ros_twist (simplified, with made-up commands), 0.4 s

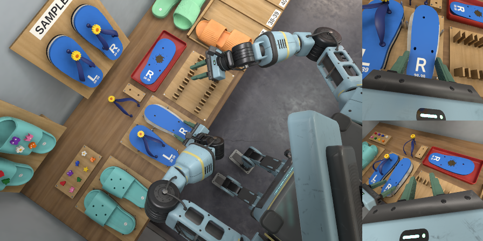R 555 -135 194, 57 54 -62, 69 -72 0, 34. L 466 61 41, 74 4 -67, 5 -100 0, 64. Base. Camera 391 165 1101, 10 -13 -99, -79 -61 0

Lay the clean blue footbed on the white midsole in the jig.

right_twist: {linear: {x: 0.000, y: 0.000, z: 0.000}, angular: {x: 0.00, y: 0.00, z: 0.00}}
right_gripper: {position: 0.034}
left_twist: {linear: {x: 0.000, y: 0.000, z: -0.017}, angular: {x: 0.00, y: 0.00, z: 0.00}}
left_gripper: {position: 0.062}
cmd_vel: {linear: {x: 0.000, y: 0.000}, angular: {z: 0.000}}
